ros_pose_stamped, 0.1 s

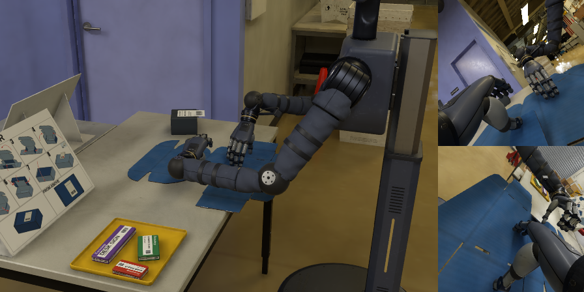R 431 -53 771, 6 1 -100, 4 100 1, 96, tips 17 -18 119, 21 111 120, 5 114 120, -13 115 117, -28 112 97. L 530 88 830, 2 -77 -64, -1 64 -77, 59, tips 15 -11 124, 21 -84 125, 4 -85 125, -13 -85 122, -27 -88 109. Base. Camera -48 1661 1572, 30 -87 -39, -95 -32 1
right_pose: {position: {x: 0.4314, y: -0.0528, z: 0.7706}, orientation: {x: 0.019, y: 0.999, z: 0.003, w: 0.029}}
right_gripper: {position: 0.0960}
right_thumb: {thumb_x: 0.0172, thumb_y: -0.0183, thumb_z: 0.1192}
right_index: {index_x: 0.0211, index_y: 0.1107, index_z: 0.1200}
right_middle: {middle_x: 0.0054, middle_y: 0.1143, middle_z: 0.1197}
right_ring: {ring_x: -0.0126, ring_y: 0.1148, ring_z: 0.1174}
right_little: {little_x: -0.0285, little_y: 0.1117, little_z: 0.0970}
left_pose: {position: {x: 0.5298, y: 0.0881, z: 0.8301}, orientation: {x: -0.007, y: 0.906, z: -0.423, w: 0.005}}
left_gripper: {position: 0.0587}
left_thumb: {thumb_x: 0.0149, thumb_y: -0.0107, thumb_z: 0.1241}
left_index: {index_x: 0.0209, index_y: -0.0843, index_z: 0.1254}
left_middle: {middle_x: 0.0040, middle_y: -0.0846, middle_z: 0.1253}
left_ring: {ring_x: -0.0126, ring_y: -0.0852, ring_z: 0.1215}
left_little: {little_x: -0.0271, little_y: -0.0878, little_z: 0.1088}
base: {forward: 0.0000, left: 0.0000, turn_left: 0.000}

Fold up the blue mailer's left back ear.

right_pose: {position: {x: 0.4315, y: -0.0543, z: 0.7594}, orientation: {x: 0.019, y: 0.999, z: 0.001, w: 0.027}}
right_thumb: {thumb_x: 0.0152, thumb_y: -0.0133, thumb_z: 0.1202}
right_index: {index_x: 0.0211, index_y: 0.1125, index_z: 0.1196}
right_middle: {middle_x: 0.0043, middle_y: 0.1131, middle_z: 0.1208}
right_ring: {ring_x: -0.0126, ring_y: 0.1149, ring_z: 0.1173}
right_little: {little_x: -0.0284, little_y: 0.1121, little_z: 0.0973}
left_pose: {position: {x: 0.5197, y: 0.1129, z: 0.8720}, orientation: {x: -0.007, y: 0.906, z: -0.423, w: 0.004}}
left_gripper: {position: 0.0616}
left_thumb: {thumb_x: 0.0149, thumb_y: -0.0084, thumb_z: 0.1243}
left_index: {index_x: 0.0209, index_y: -0.0844, index_z: 0.1254}
left_middle: {middle_x: 0.0041, middle_y: -0.0845, middle_z: 0.1254}
left_ring: {ring_x: -0.0126, ring_y: -0.0859, ring_z: 0.1214}
left_little: {little_x: -0.0271, little_y: -0.0877, little_z: 0.1088}
